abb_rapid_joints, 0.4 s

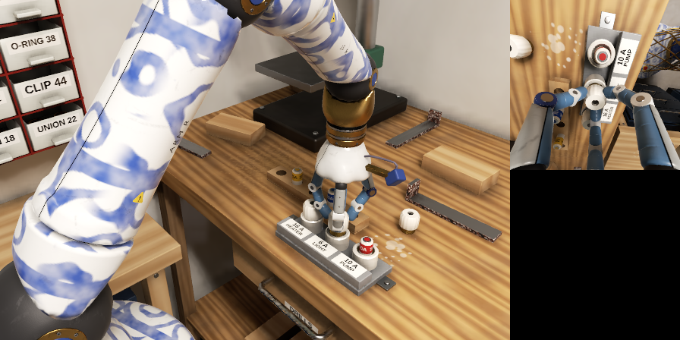R joints 32 31 22 101 -14 51 -141, 511 -120 953, 0 0 -100, -74 67 0, 28, tips 0 -21 145, 19 11 146, -19 12 146. Torso joints 550. Base. Camera -102 -328 1445, 73 44 -53, 50 -87 -4
MoveAbsJ [31.8,31.1,21.9,100.9,-14.1,50.9,-141.4], vmax, fine, tool0;
g_MoveTo 27.5;
Set_thumb [0.0,-21.4,145.5];
Set_index [18.8,11.1,145.8];
Set_middle [-18.7,11.8,146.0];
Set_torso [550.3];
Set_base [0.0,0.0,0.0];

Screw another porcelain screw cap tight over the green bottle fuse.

MoveAbsJ [22.9,30.0,9.9,100.9,-5.9,50.0,-94.7], vmax, fine, tool0;
g_MoveTo 13.1;
Set_thumb [0.0,-12.2,142.0];
Set_index [5.2,2.9,139.4];
Set_middle [-4.7,3.1,139.7];
Set_base [0.1,-0.1,0.0];
